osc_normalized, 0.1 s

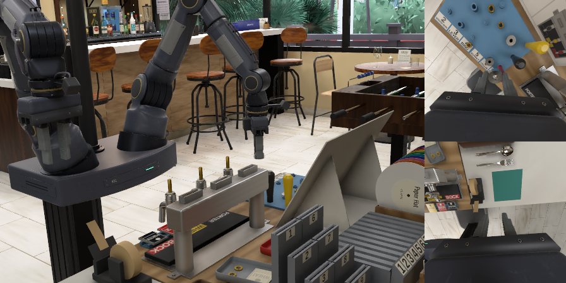R 430 -412 312, 0 0 -100, 0 -100 0, 30. L 419 296 139, 0 1 -100, 69 -72 0, 31. Base. Camera 1292 -951 579, -63 74 -25, 77 64 -4

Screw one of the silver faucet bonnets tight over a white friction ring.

[0.000, 0.000, 0.000, 0.000, 0.000, 0.000, 0.46, 0.019, -0.160, 0.080, -0.012, 0.005, 0.112, 1.00, 0.000, 0.000, 0.000]
